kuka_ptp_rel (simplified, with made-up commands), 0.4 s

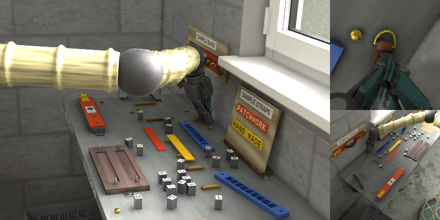R joints 89 30 83 81 -104 -69 137, 940 -84 22, 33 5 -94, 93 14 33, 0. Torso joints 490. Camera 88 -1552 612, 41 86 -32, 91 -42 4

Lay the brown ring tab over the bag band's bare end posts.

PTP_REL {A1 0.34, A2 -1.10, A3 -0.67, A4 0.92, A5 -0.28, A6 -0.07, A7 2.17}
